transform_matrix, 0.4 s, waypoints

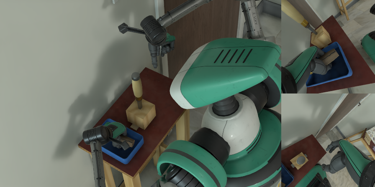R 423 -119 307, -6 16 -99, 34 -92 -17, 50, tips 15 14 124, 24 79 125, 6 79 125, -10 39 65, -22 39 59. L 459 103 21, 0 1 -100, -17 99 1, 0, tips 15 -41 123, 20 -52 124, 5 -47 123, -13 -47 122, -28 -49 109. Base. Camera -262 740 1493, 42 -46 -78, -80 -59 -9
right matrix: 0.937 0.344 -0.056 0.423 0.348 -0.924 0.160 -0.119 0.003 -0.169 -0.986 0.307; gripper: 0.050; thumb: 0.015 0.014 0.124; index: 0.024 0.079 0.125; middle: 0.006 0.079 0.125; ring: -0.010 0.039 0.065; little: -0.022 0.039 0.059
left matrix: -0.985 -0.170 0.001 0.459 -0.170 0.985 0.009 0.103 -0.002 0.009 -1.000 0.021; gripper: 0.000; thumb: 0.015 -0.041 0.123; index: 0.020 -0.052 0.124; middle: 0.005 -0.047 0.123; ring: -0.013 -0.047 0.122; little: -0.028 -0.049 0.109
base: 0.000 0.000 0.000

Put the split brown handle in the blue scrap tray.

right matrix: 0.862 0.498 -0.093 0.378 0.506 -0.852 0.137 -0.180 -0.011 -0.165 -0.986 0.312; gripper: 0.051; thumb: 0.015 0.014 0.125; index: 0.024 0.080 0.125; ring: -0.010 0.040 0.066; little: -0.021 0.039 0.058
left matrix: -0.985 -0.171 0.001 0.459 -0.171 0.985 0.010 0.102 -0.002 0.009 -1.000 0.022; thumb: 0.014 -0.051 0.119; index: 0.021 -0.045 0.122; middle: 0.004 -0.046 0.122; little: -0.027 -0.047 0.109
